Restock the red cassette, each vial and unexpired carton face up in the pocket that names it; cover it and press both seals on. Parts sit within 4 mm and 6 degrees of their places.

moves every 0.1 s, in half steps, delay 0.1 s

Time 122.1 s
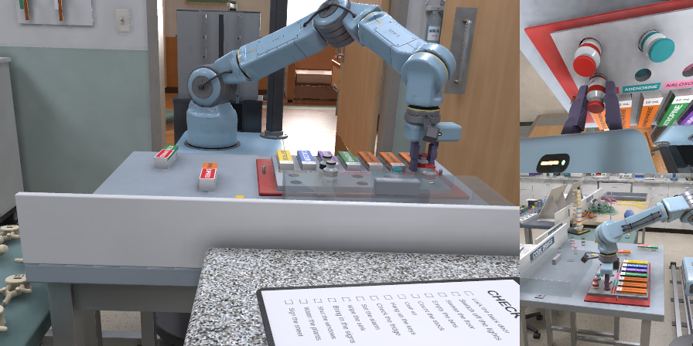C517 R584575498501600500401501490024e549504569

R500510500
R500510500
R500510500
hold
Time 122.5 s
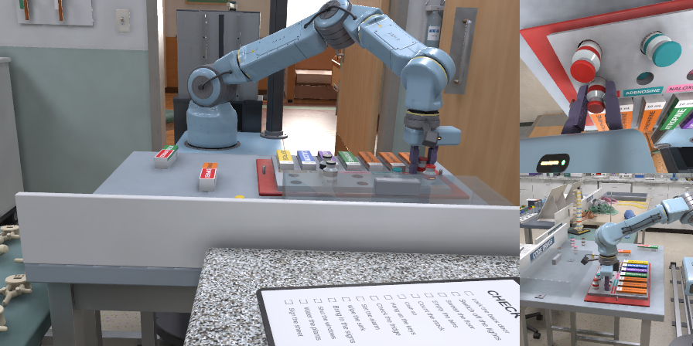C517 R584577498501600500401501490024e549505569

hold
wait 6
R500500500500500502508
hold
hold
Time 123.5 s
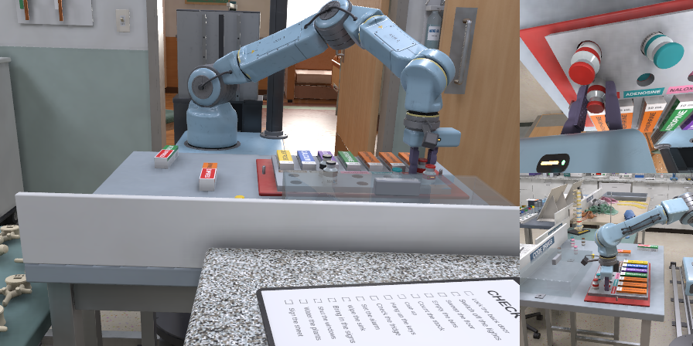C517 R584577498501600500400501490027e550505569

hold
hold
R498498500
R496488500
R496468500
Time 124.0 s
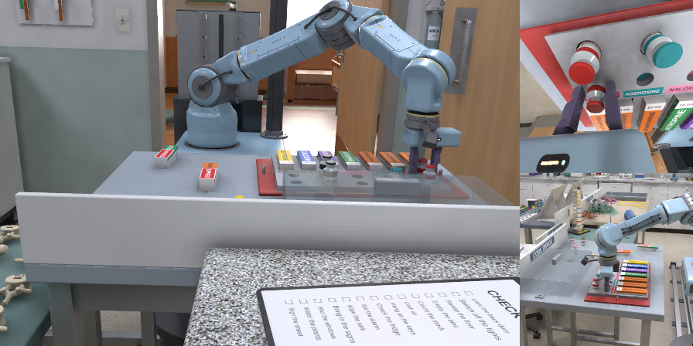C517 R583577498501600500401501490032e550505569

R492448498
R476430489
R451430478
R425452467498502500500
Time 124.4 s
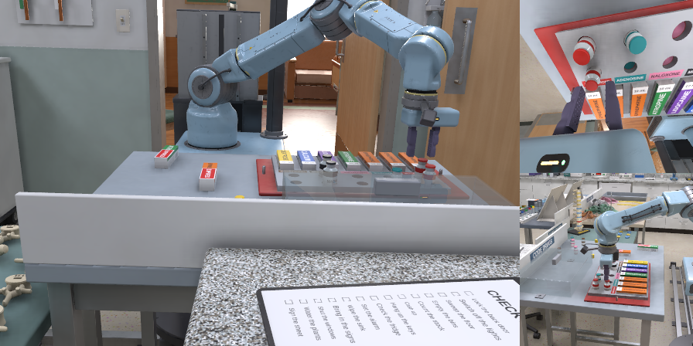C517 R579565496501600500401501490032e546500569

R407474462
R402488460498500500500
R398494458498500500500
R398498456498502500500
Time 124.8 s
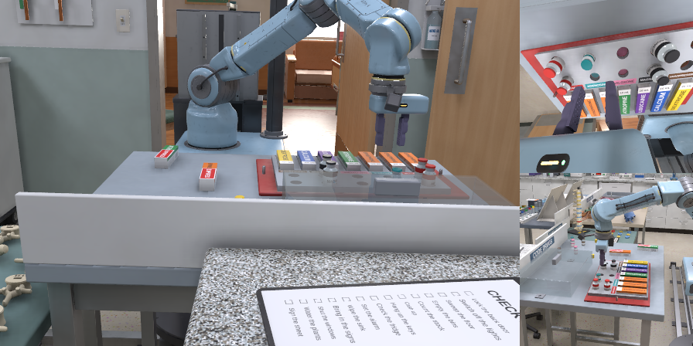C517 R559559488501600498400501491032e539492566

R400500456498502500500
R400500458
R400498460498500500500
R398500458496502500500
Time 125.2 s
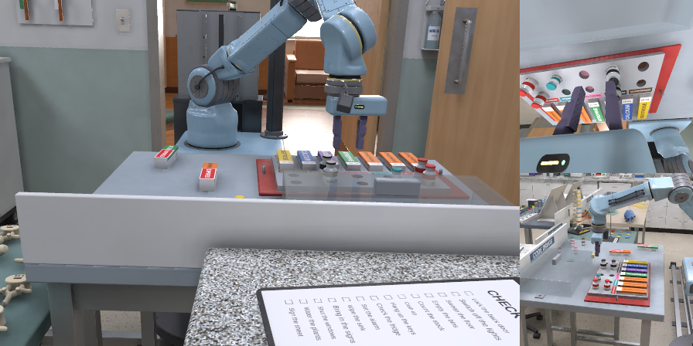C517 R537559478501600497400501492032e532489559

R400500458
R400500458498500500500
R398500456498500500500
R400500458498502500500
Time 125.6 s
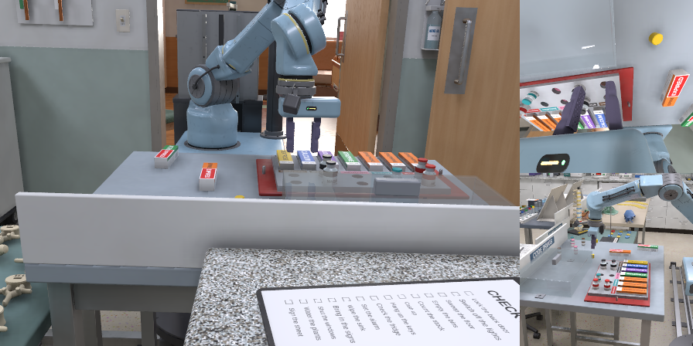C517 R515559469501600494400501492032e523488551

R402500458498502500500
R400500458496500500500
R398500458
R400500458498502500500
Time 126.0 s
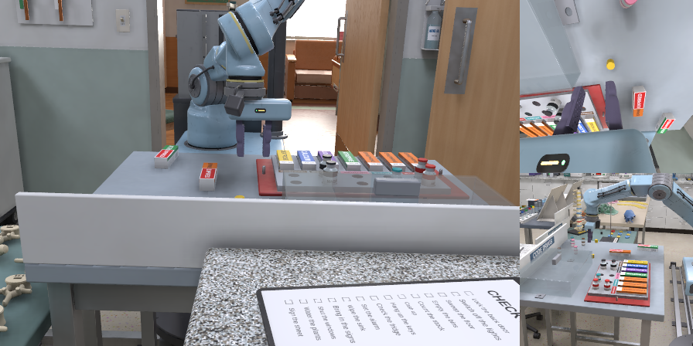C517 R493559459501600492400501493032e512490541

R402500458498502500500
R400500458
R398502458496500500500
R400508458
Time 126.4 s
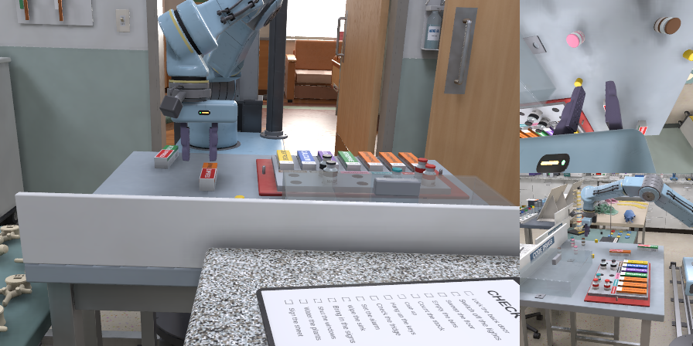C517 R470559450501600491400501494032e498494531

R402512458498502500500
R404522460498502500500
R423532467
R451538478498500502500
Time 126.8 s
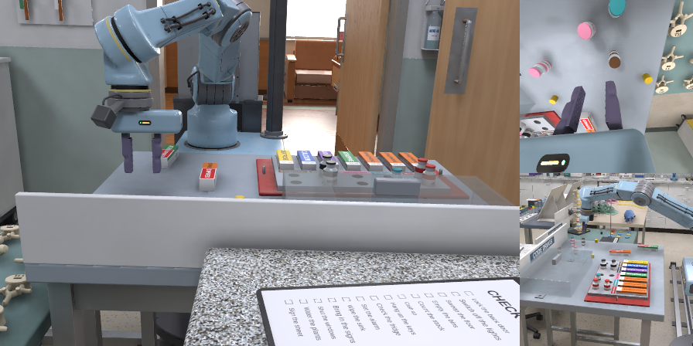C517 R449563441501599489400501495032e481502522

R474534489
R492516498498500500500
hold
R500500500
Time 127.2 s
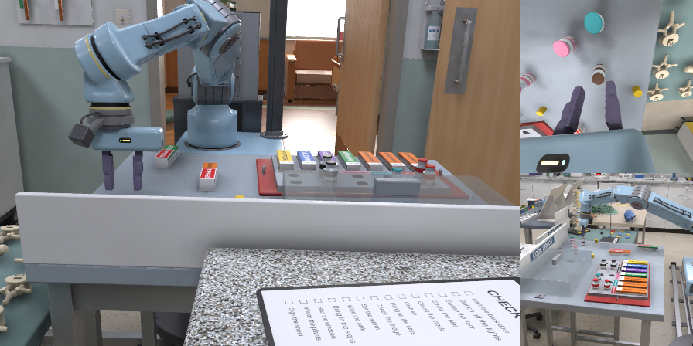C517 R444568439501599488400500495032e476508519

hold
R500506498
R500518498
R502530496
R502534498
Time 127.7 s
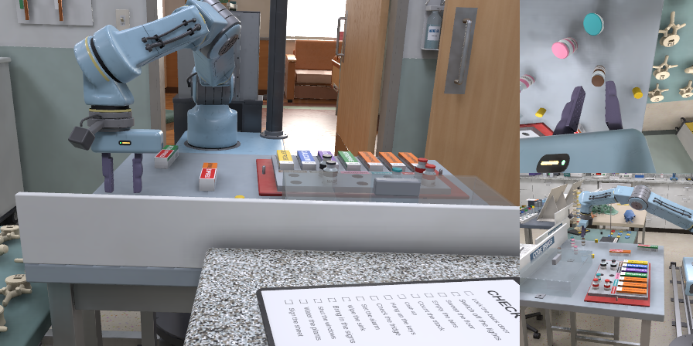C517 R444570438501599488400500495032e476509518

R502536500
R502534500
R502526500
R500514500
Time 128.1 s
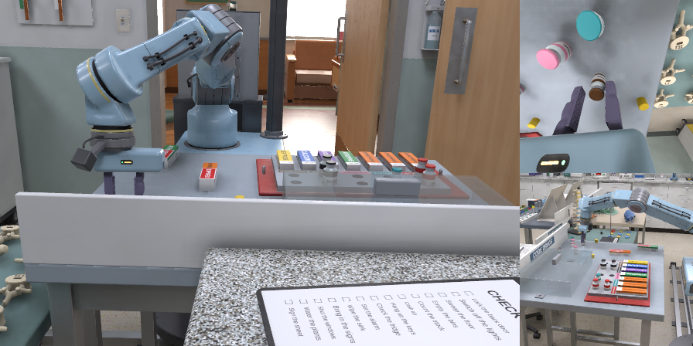C517 R445577438501599489400500495032e477512517

hold
hold
hold
R500498500500500500486
hold
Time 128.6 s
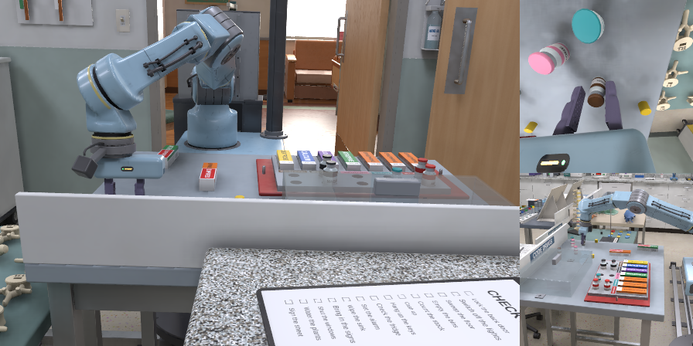C517 R445579438501599488400500495032e477513517

R500500500
hold
hold
hold
hold
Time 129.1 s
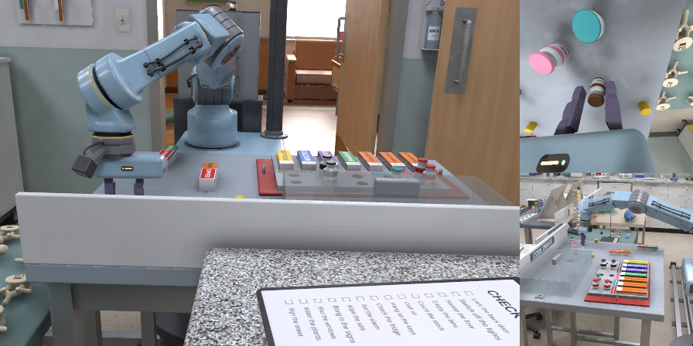C517 R445579438501599488400500495027e477513517

hold
R502492500
R502470500
R512450508
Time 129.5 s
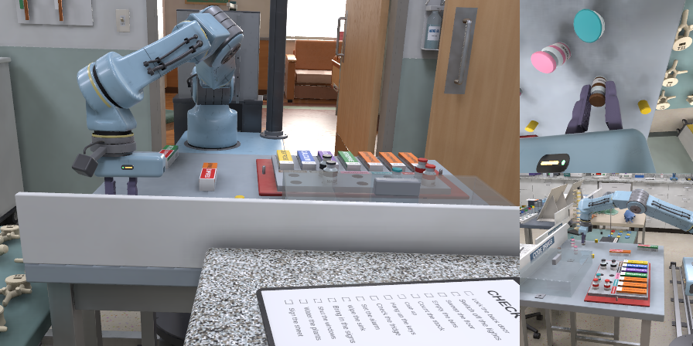C517 R445578438501599489400500495020e477513517

R533440527
R558442544
R574458557
R581476563
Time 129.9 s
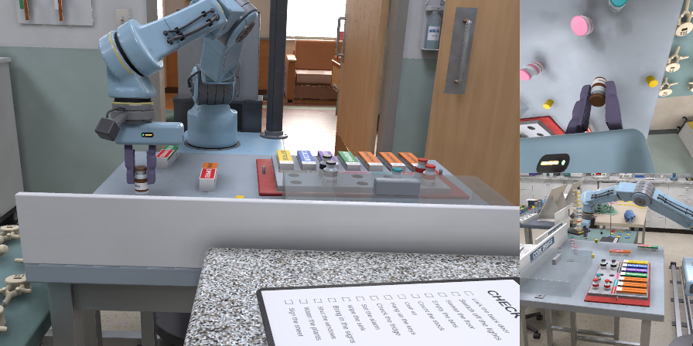C517 R454566445501599488400500495020e484502523

R587488568e586452558
R587494568
R585498568
R583500567
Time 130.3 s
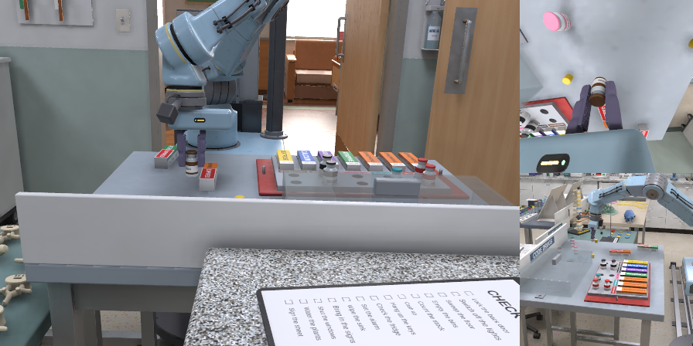C517 R473564460501599488400500495020e502491535

R585500568
R585500566502498500500
R587500568
R587502568
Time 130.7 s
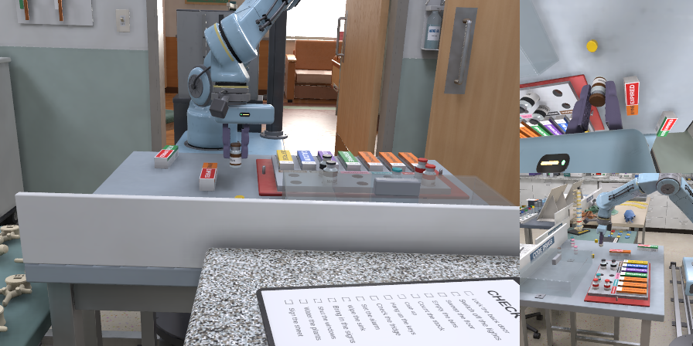C517 R491564475501599489400501494020e515483550

R585504566500500500500
R583510564
R579518563
R566526553
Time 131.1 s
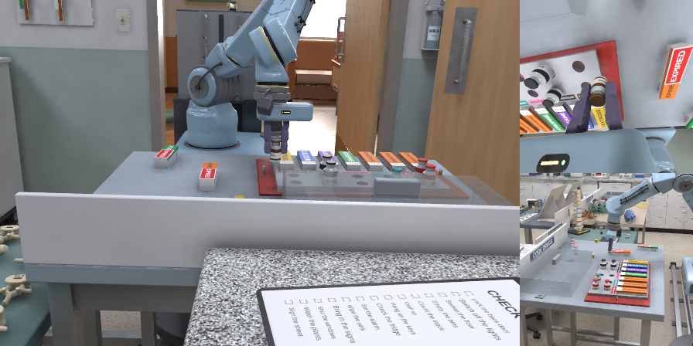C517 R510566489501599489400501494020e525479564

R543536534
R521536515
R508518504
hold
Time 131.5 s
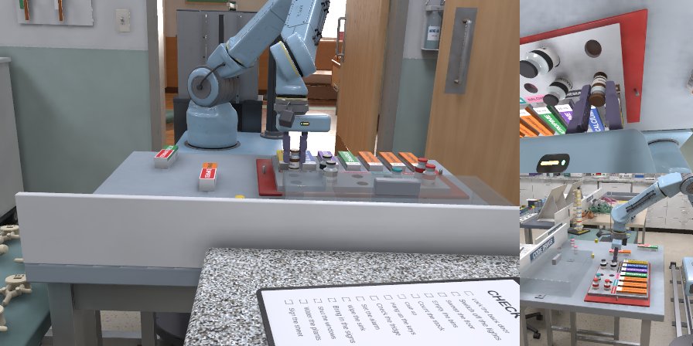C517 R518572496501599489400501494020e530480570

hold
hold
hold
R500504500
R500506500
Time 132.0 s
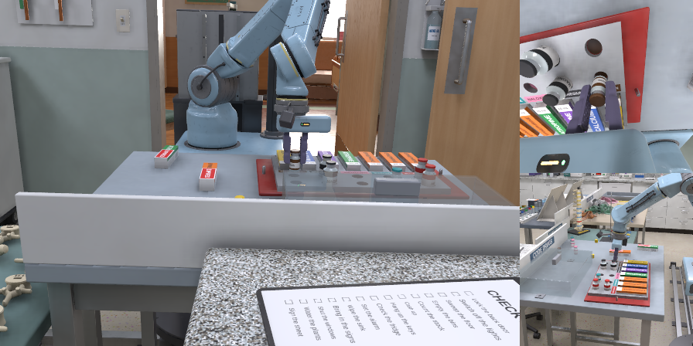C517 R518572496501599489400501494020e530480570

R500508500
R500510500
R500512500
R500512500
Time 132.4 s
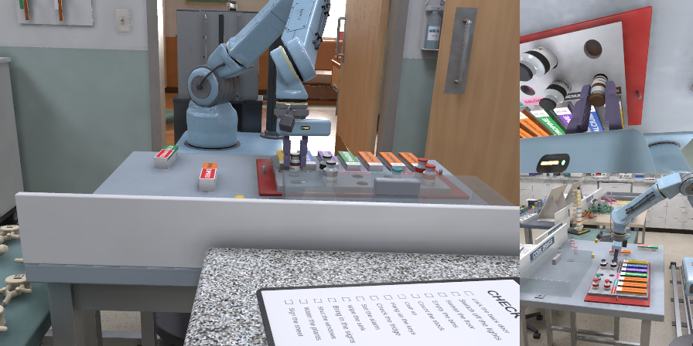C517 R518574496501599489400501494020e531481570

R500510500
R500510500
R500510500
R500510500
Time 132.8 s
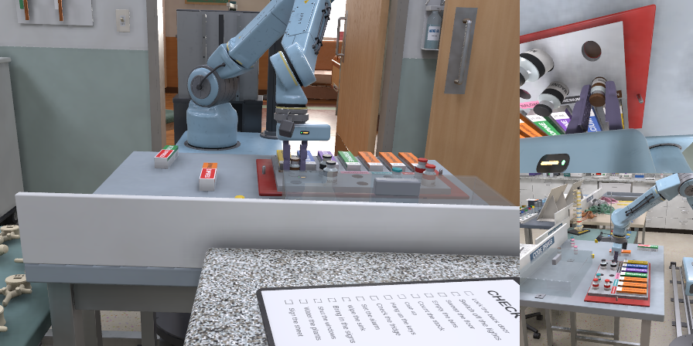C517 R518577496501599489400501494020e531482569

hold
hold
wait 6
R500500498500500500512
hold
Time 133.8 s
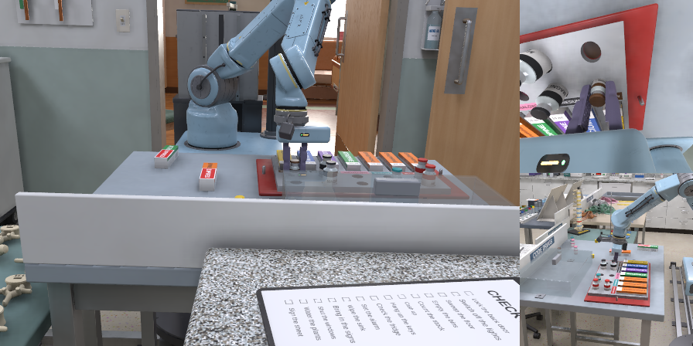C517 R518578496501599489400501494020e531482568

R500500500
hold
R498498500
R496496500
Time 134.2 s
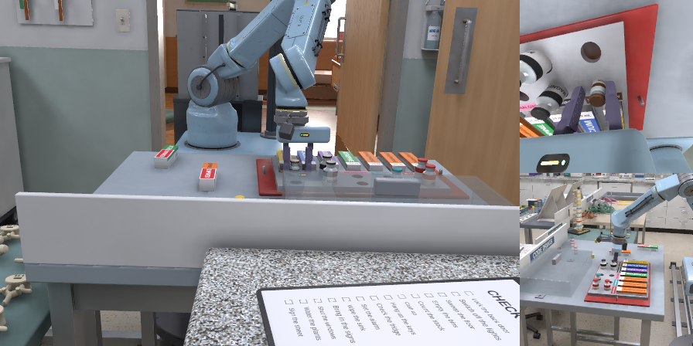C517 R518578496501599489400501494032e531482568

R496486500
R498466500
R493450486
R477442465
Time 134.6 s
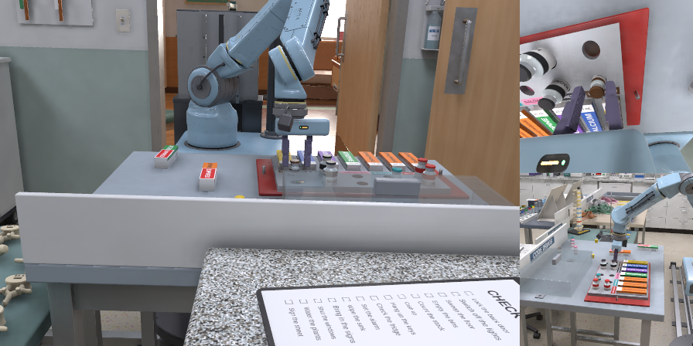C517 R518572495502599489400501494032e530480569

R462452440500498500500
R451468422
R446486410
R444496410
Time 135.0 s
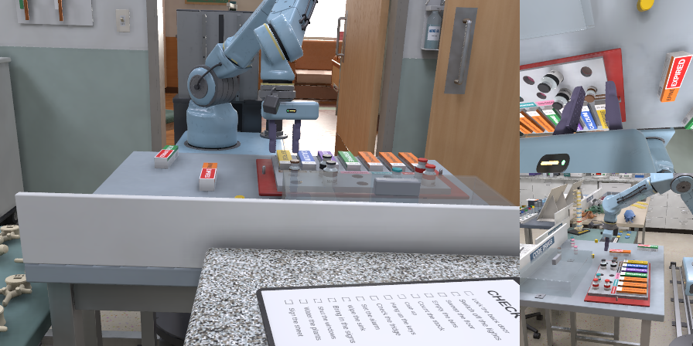C517 R509563481502599489400501493032e524480562

R442498410
R442500410500498500500
R444502410
R444504410
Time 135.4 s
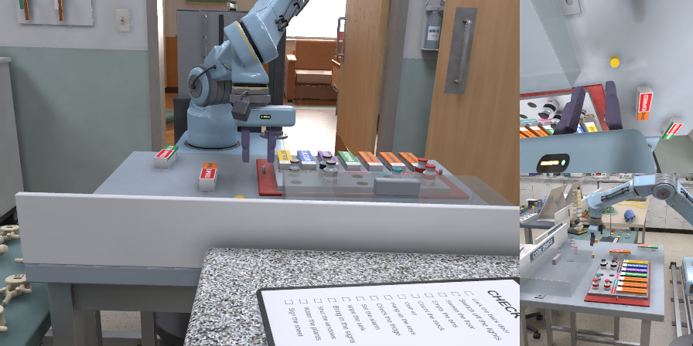C517 R496563462501599489400501492032e515488545

R444508410
R445512416
R455520430498498500500
R470526453
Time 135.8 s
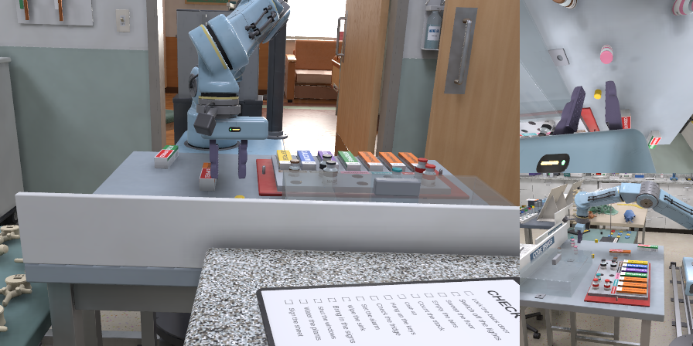C517 R484565443501599489400500492032e502501529

R485522473
hold
R500502498
hold
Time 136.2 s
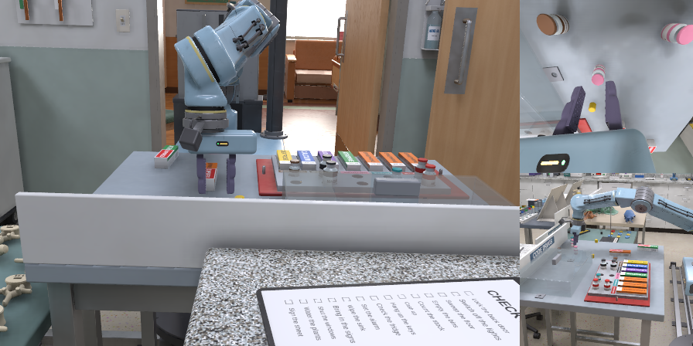C517 R481568438501599488400500491032e496508523

hold
R502514498
R502528496
R502536498
R502536500
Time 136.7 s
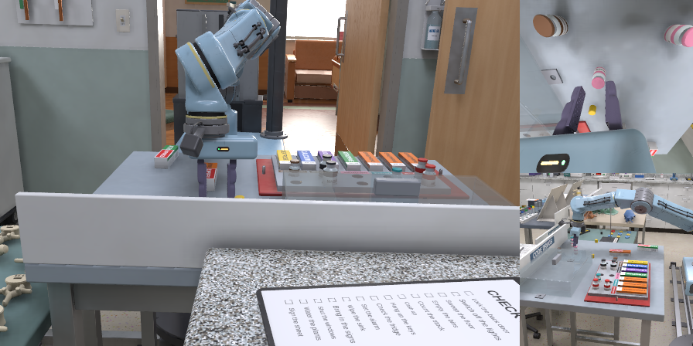C517 R482571437501599488400500491032e497509522

R502534500
R502532500
R500518500
hold
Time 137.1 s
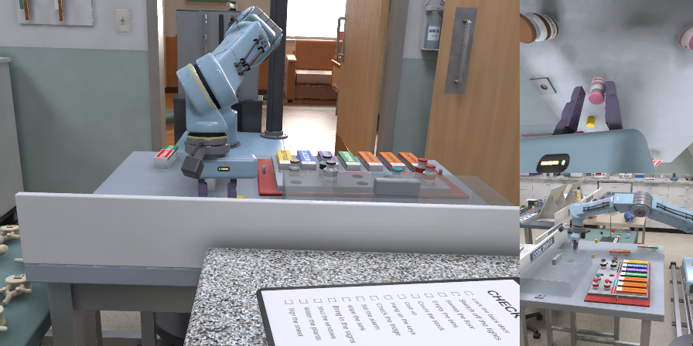C517 R482579437501599488400500491032e498512521

hold
hold
R500498500500500500486
hold
R500500500
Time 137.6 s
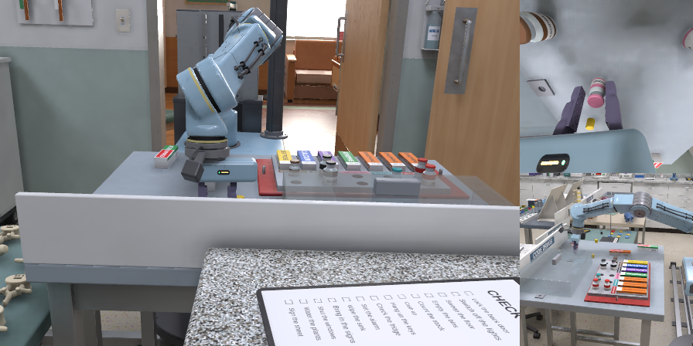C517 R482579437501599488400500491031e498513521

hold
R502490500
R502470500
R508446506
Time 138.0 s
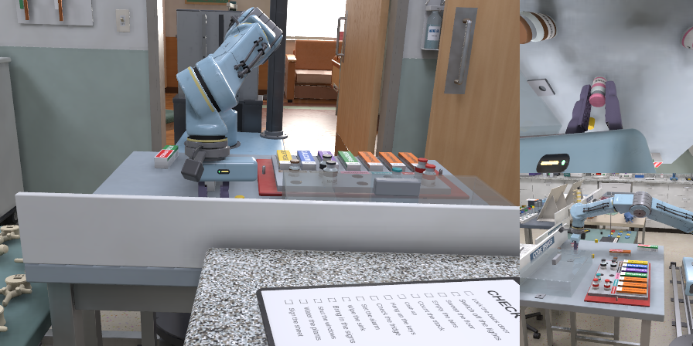C517 R482579437501599488400500491020e498512521

R519426517
R539426534
R556436548
R570456559
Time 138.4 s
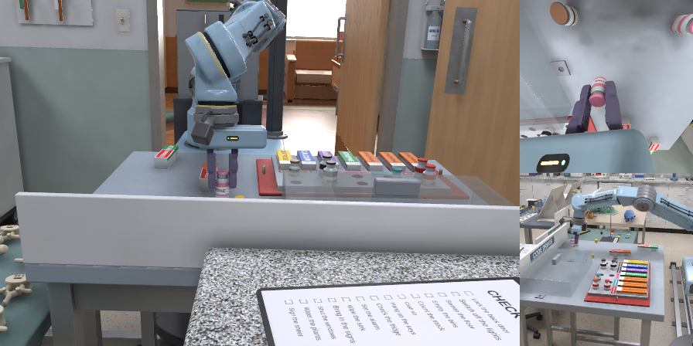C517 R486565441502599488400501491020e500503526

R575476563
R577488565
R579494567
R579498567502498500500
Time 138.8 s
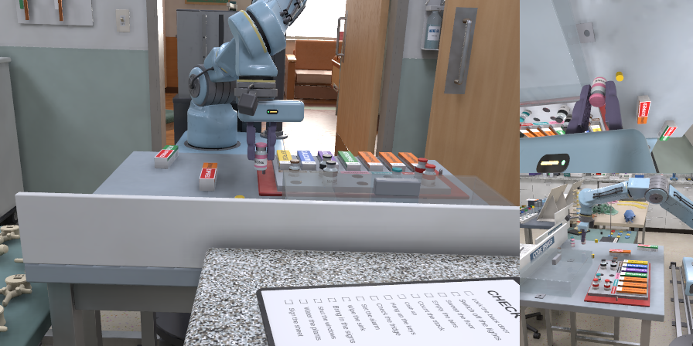C517 R502558455502599488400501491020e513492540

R579500567
R579500567
R581500569
R579500567
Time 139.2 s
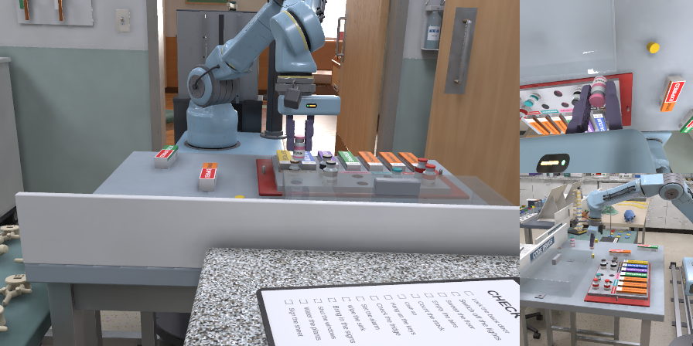C517 R520558469502599489400501490020e524486554

R579504567
R579510567500498500500
R577516565e540500560
R572530561
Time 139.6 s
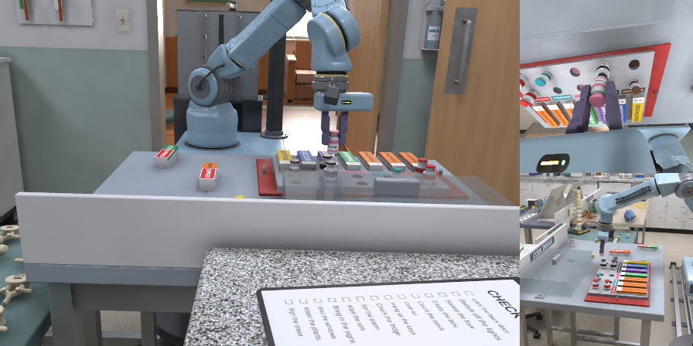C517 R537559484502599489401501490020e532483567

R564546553
R544554538
R521550519
R506534506
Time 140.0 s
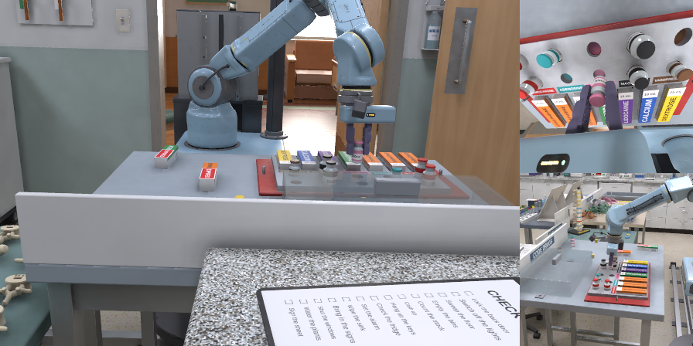C517 R551568496502599489401501489020e540486576

R500514500
hold
hold
R500502500
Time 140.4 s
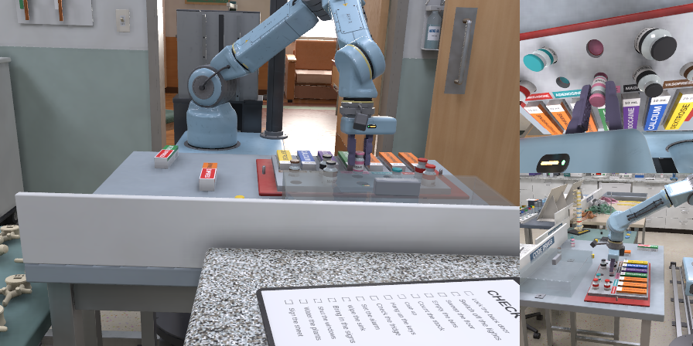C517 R551572497502599489401501489020e541488576

R500504500
R500506500
R500508500
R500510500
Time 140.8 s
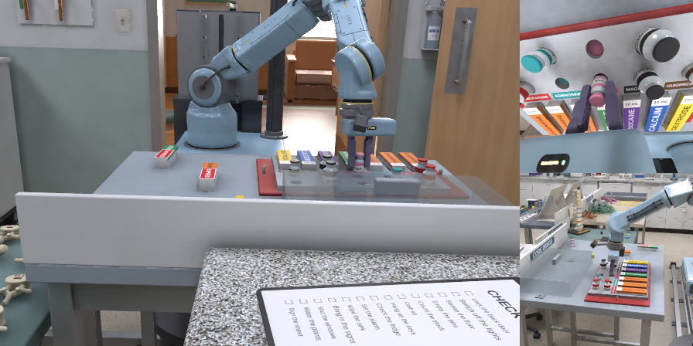C517 R551573497502599489401501489020e541488575

R500512500
R500512500
R500510500
R500510500
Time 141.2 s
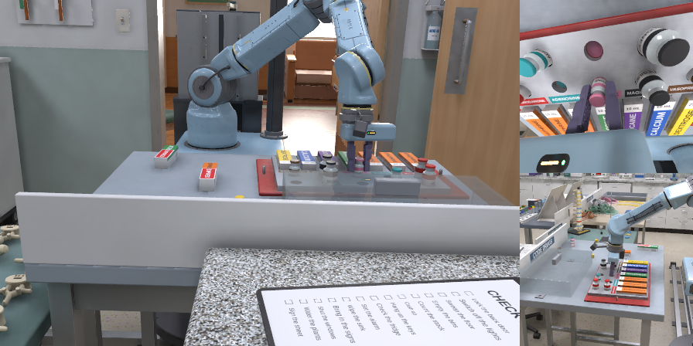C517 R551576497502599489401501489020e542489575

R500510500
R500508500
hold
hold
R500502500500500500512
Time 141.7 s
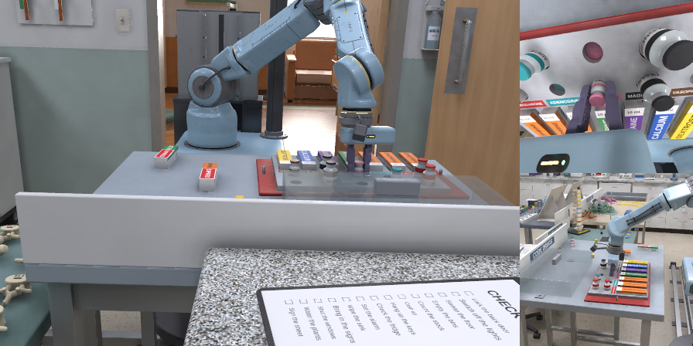C517 R551578497502599489401501489020e542490574

hold
hold
hold
hold
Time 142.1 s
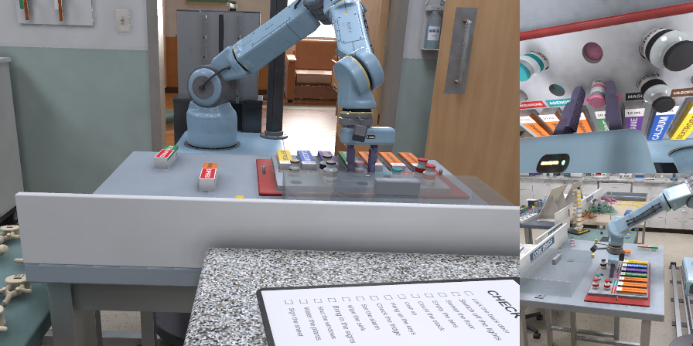C517 R551578497502599489401501489032e542490574

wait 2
R496498500
R496484500
R498462500
R488444492498500500500
R465436475
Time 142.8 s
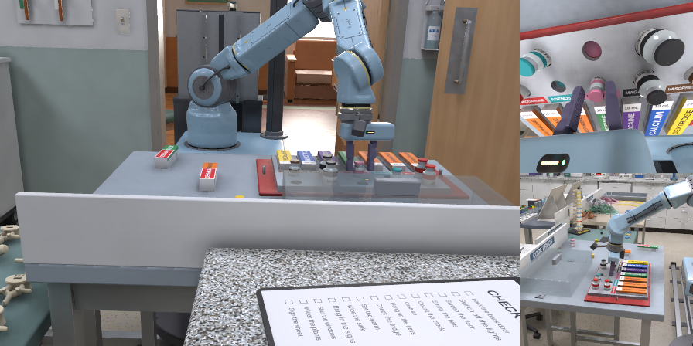C517 R551574497502599489401501489032e541488575

R440444457496500500500
R422464445496500500500
R415480436496500500500
R411492434494500500500
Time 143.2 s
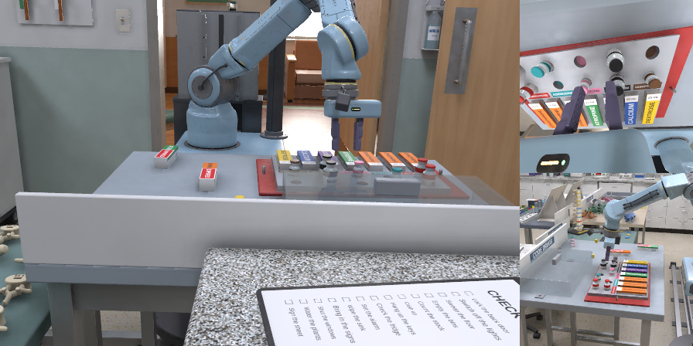C517 R539562488502599486401501489032e534483571

R409498436494500500500
R409500436494500500500
R409500434494500500500
R409498434494500500500
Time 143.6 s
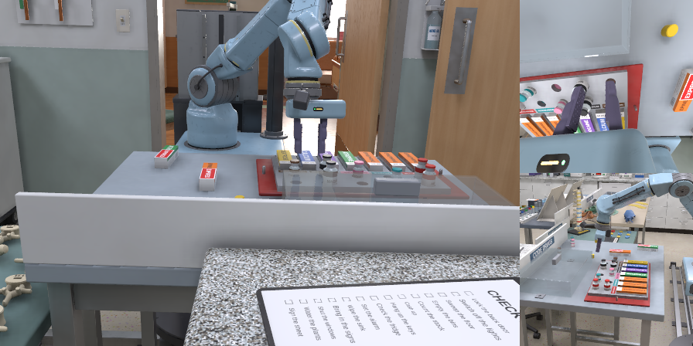C517 R519561474502598482401501489032e526484559

R411500436494500500500
R409500436494500500500
R409500434494500500500
R409498434494500500500
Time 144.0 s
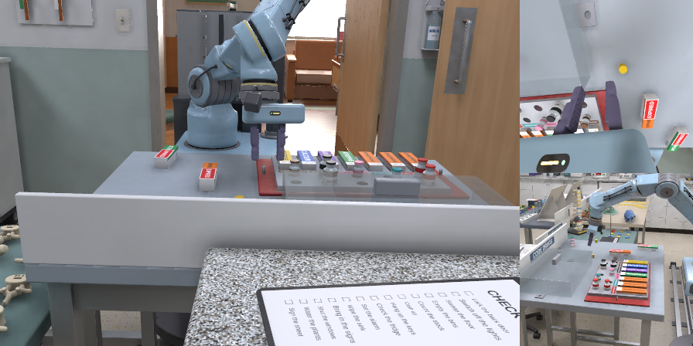C517 R499561460503598478401500489032e516487546

R411500436494500498500
R409500436494500498500
R407502436494500500500
R411504436494500500500
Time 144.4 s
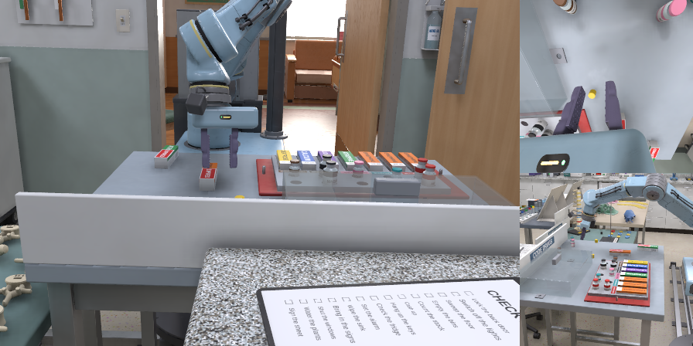C517 R479561445503596474401501489032e502493534

R411508436494500500500
R414516438494500500500
R432524451494500500500
R453532466
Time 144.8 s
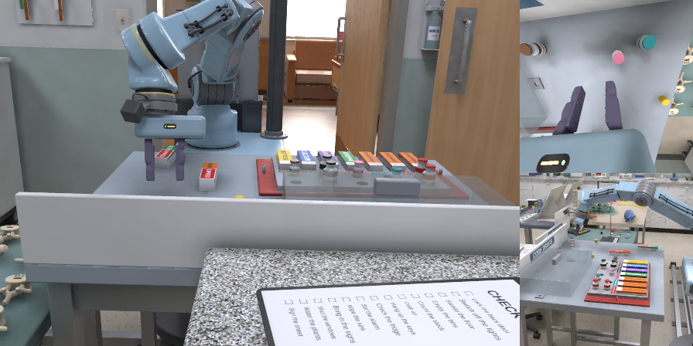C517 R460563431503595470401500489032e486503523

R479526483
R492512494
R498502500
hold
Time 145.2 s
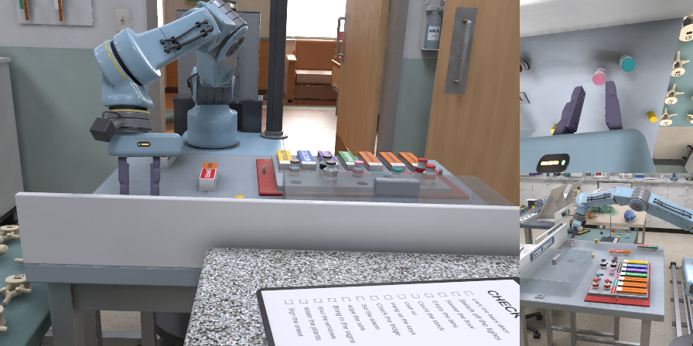C517 R453568426503595469401500489032e479509518

hold
R502508496
R502518490
R502526490
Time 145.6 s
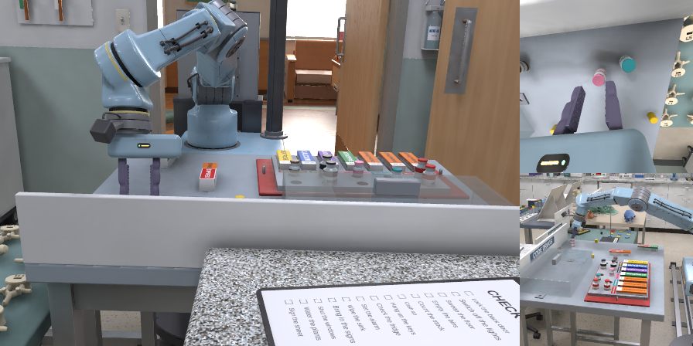C517 R454569426503595468401500489032e479510518

R502528494
R502528498
R502528500
R502526500
